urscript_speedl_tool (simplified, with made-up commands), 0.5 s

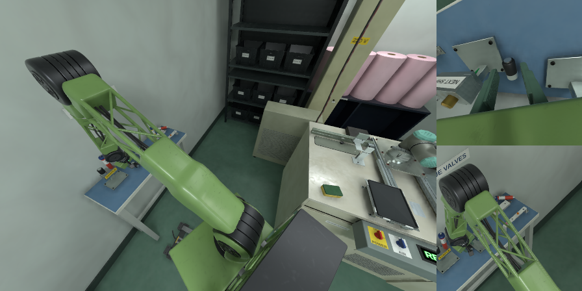R -587 830 606, -1 94 33, -40 30 -87, 42. Base. Camera 877, 0 73 69, 100 0 0

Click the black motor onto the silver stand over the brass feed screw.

speedl(in_tool([-0.002, -0.003, 0.059, 0.00, 0.01, -0.03]), a=5)
rq_move(169)
set_base([0.000, 0.000, 0.000])
